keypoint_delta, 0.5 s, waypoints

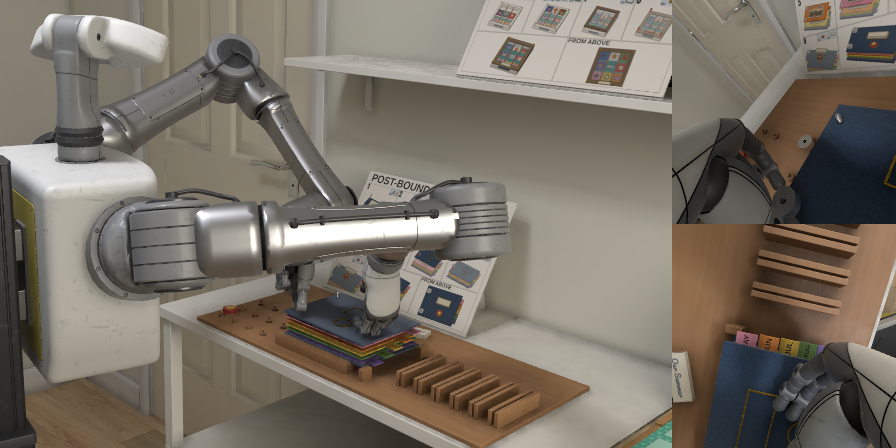R 78 577 1595, -31 44 84, 15 90 -41, 39, tips 14 23 134, 25 78 136, 7 78 136, -11 79 131. L -57 609 1660, 0 100 0, 26 0 -97, 16, tips 16 -29 122, 18 -73 124, 7 -49 68, -11 -47 60. Base. Camera 697, 1 26 97, 100 -3 0

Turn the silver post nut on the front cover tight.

R501507499498490504502510495t500500500i500500500m501524502r500500500 L502501499530501527469501473t499502500i499499500m499501510r500503510 B500500500
